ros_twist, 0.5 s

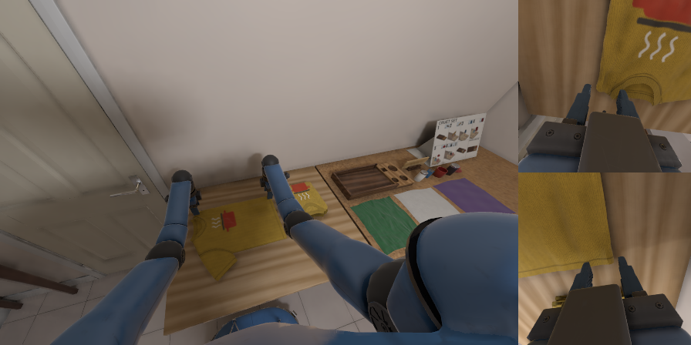R 652 -216 62, 0 0 -100, 100 0 0, 46. L 652 166 61, -1 0 -100, -100 1 1, 46. Base. Camera 109 -21 819, 67 -18 -72, -26 -97 0

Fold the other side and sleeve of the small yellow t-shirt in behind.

right_twist: {linear: {x: -0.106, y: 0.000, z: 0.019}, angular: {x: 0.00, y: 0.00, z: 0.00}}
right_gripper: {position: 0.046}
left_twist: {linear: {x: -0.106, y: 0.000, z: 0.019}, angular: {x: 0.00, y: 0.00, z: 0.00}}
left_gripper: {position: 0.046}
cmd_vel: {linear: {x: 0.000, y: 0.000}, angular: {z: 0.000}}
